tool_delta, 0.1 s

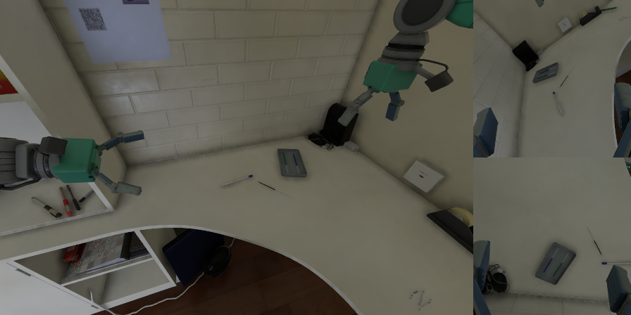R 325 206 398, 0 100 0, -98 0 -20, 116. L -206 247 296, 91 27 32, 20 39 -90, 116. Base. Camera 498, 0 63 78, 100 0 0

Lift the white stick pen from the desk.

R497508506498499507500 L495498512500497497500 B500500500
